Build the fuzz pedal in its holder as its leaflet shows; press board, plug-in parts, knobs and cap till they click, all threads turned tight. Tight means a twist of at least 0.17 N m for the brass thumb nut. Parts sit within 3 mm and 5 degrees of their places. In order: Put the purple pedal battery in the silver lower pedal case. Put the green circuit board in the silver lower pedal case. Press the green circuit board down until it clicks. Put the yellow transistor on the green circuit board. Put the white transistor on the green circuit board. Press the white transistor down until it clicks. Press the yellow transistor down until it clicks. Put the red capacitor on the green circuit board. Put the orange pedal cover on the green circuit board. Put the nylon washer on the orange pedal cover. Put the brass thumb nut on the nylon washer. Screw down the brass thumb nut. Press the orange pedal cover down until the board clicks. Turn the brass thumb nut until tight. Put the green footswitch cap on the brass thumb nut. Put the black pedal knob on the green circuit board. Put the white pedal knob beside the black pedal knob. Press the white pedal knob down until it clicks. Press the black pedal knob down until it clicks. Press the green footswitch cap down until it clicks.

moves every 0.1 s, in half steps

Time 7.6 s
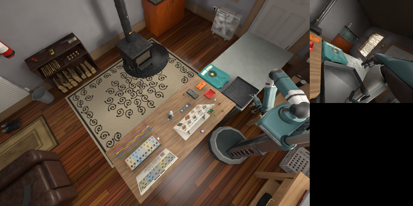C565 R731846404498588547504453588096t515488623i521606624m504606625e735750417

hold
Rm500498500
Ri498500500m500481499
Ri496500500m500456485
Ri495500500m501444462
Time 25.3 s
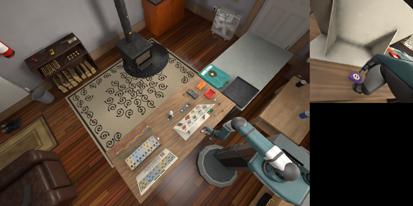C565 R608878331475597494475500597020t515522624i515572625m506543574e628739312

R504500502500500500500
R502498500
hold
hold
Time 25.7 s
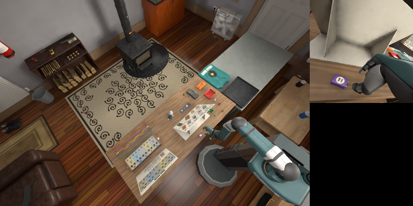C565 R608877331476597494476500597020t515522624i515572625m506543574e628739312

hold
hold
R485504487500492498500
R470508476502486496500
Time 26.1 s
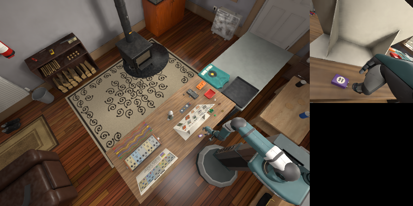C565 R607878330476597493473500596020t515522624i515572625m506543574e627740312

R463510469502482496500
R463512467502482496500
R468514473502484496500
R474514478502488496500
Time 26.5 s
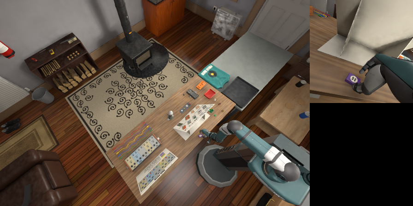C565 R599881324481598492460500592020t515522624i515572625m506543574e621742307

R485514487500492498500
R494514495
R498514498
R500512500
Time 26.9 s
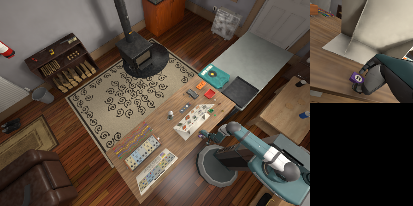C565 R598884323482598491458500591020t515522624i515572625m506543574e620745306

R502508500
R500502500
hold
hold
R500500502t500504500i500495500
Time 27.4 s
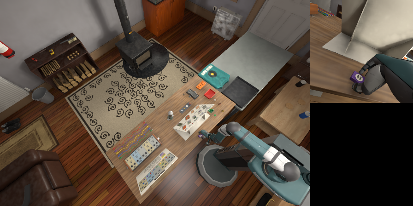C565 R598885323482598491458500591020t515522624i515572625m506543574e620746306

hold
Rt500504500i500495500
Rt500504500i500495500
Ri500495500
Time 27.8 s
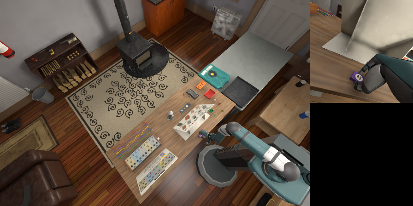C565 R598885323482598491458500591013t515527624i515566626m506543574e620746306

Rt500503500i500495500
Rt500501500i500497499m500500499
Rt500506499i501494498m500500498
R500498500t501510498i502490497m500500497
R500488500t501510497m500500497
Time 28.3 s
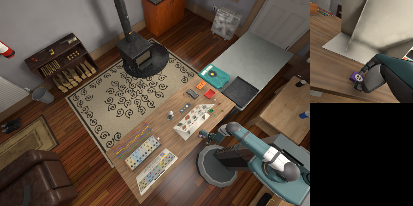C565 R598885323482598491458500591012t515527624i516564625m506544573e620745306

R500476498502498500500t501511497i501490497m500500497
R494460482506494503500m500500497
R487446465509492507500m500500497
R480434450511488511500m500500497
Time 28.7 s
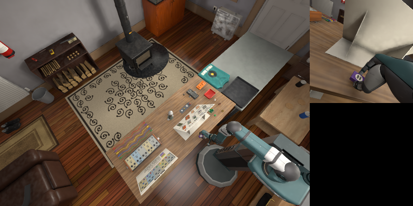C565 R597876319480598494455496589011t515528624i515564625m506544569e618739305

R473426438513484513500
R470430428511482511500m500500497
R469440420509478511500
R466450411509476511500
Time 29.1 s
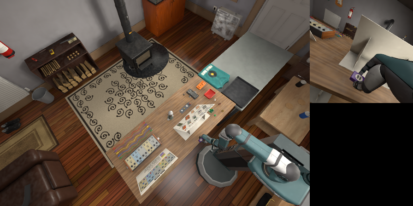C565 R591861305472596500445484582011t515528624i515564625m506544566e610730297

R466460405507474509500m500501497
R464468403505472508500
R465472401503472508500
R465474401503472508500
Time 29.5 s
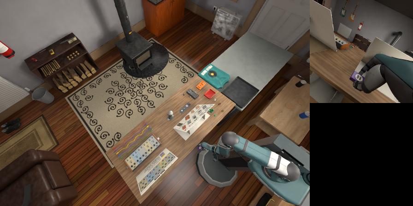C565 R584854285466594497431477568011t515528624i515564625m506545563e601727283

R465474401503470506500
R465474401503470506500
R466476403501472508500
R470478408501474508500
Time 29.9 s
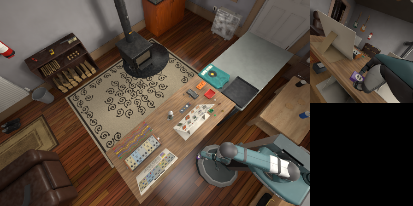C565 R577848264463593492419472551011t515528624i515564625m506545563e594724266

R475480420501476506500
R484486451
hold
R500500496
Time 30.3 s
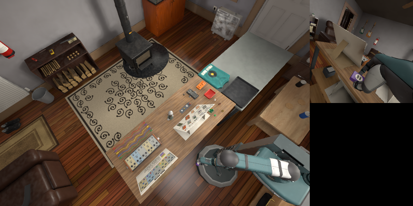C565 R573845254462592488415470542011t515528624i515564625m506545563e592722257

R500500498500500500500
hold
R500500498500500500500 B503500500
B507500500
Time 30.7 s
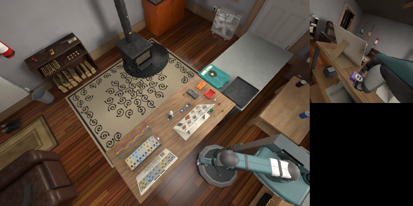C565 R573845253462592488414470542011t515528624i515564625m506545563e591722256

B512500500
B517500500
B522500500
B526500500
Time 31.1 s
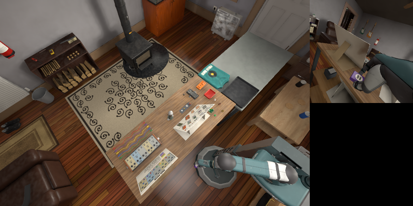C565 R568845248462592488414470542011t515528624i515564625m506545563e586723251

B531500500
B536500500
B540500501
B544500501
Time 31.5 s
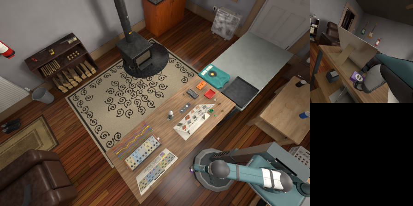C565 R556845238462592487414470542011t515528624i515564625m506545563e574723241

B548500501
B552500501
B555500501
B559500501
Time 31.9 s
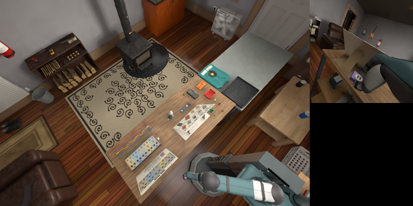C565 R540845223462592487414470542011t515528624i515564625m506545563e558723226

B562500501
B564500501
B566500501
B569500501
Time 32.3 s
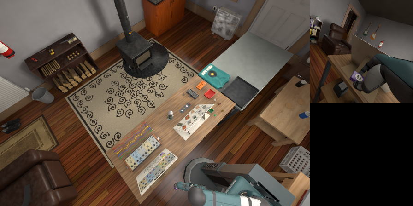C565 R519845205462592487414470541011t515528624i515564625m506545563e537723208

B571500502
B573500502
B574500502
B574500501
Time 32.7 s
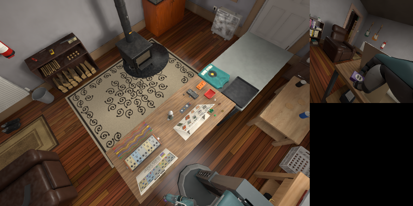C565 R495845183462592487414470541011t515528624i515564625m506545563e513723186

B575500501
B575500502
B575500502
B574500502
